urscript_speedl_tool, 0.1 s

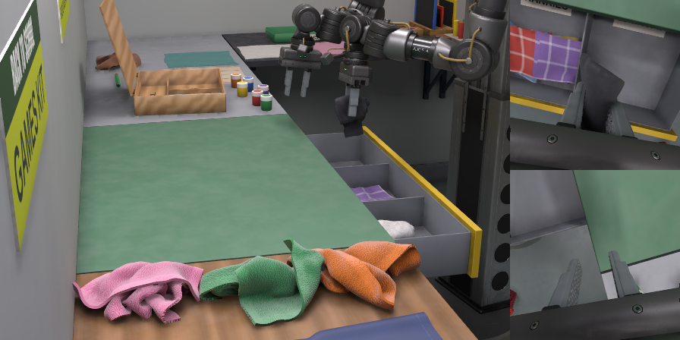R 107 555 2165, -14 99 -3, -97 -14 -17, 36. L 240 557 1968, -9 99 -13, -18 11 98, 24. Base. Camera 1437, 0 34 94, 100 1 0

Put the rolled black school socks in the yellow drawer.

speedl(in_tool([0.000, 0.000, 0.000, 0.00, 0.00, 0.00]), a=5) # right
rq_move(171) # right
speedl(in_tool([-0.009, 0.011, 0.061, 0.00, 0.00, 0.00]), a=5) # left
rq_move(203) # left
set_base([0.000, 0.000, 0.00])
